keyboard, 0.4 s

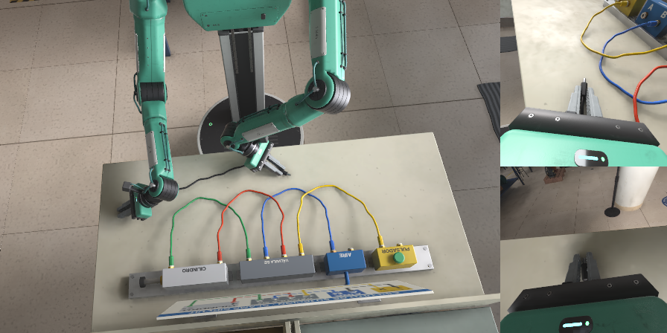R -489 1310 450, -81 57 -17, -21 0 98, 12. L 48 1310 596, 74 57 -35, -43 0 -90, 12. Base. Camera 1326, -4 91 42, 100 4 0

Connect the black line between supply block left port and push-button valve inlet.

R> d4 z11 L> x12
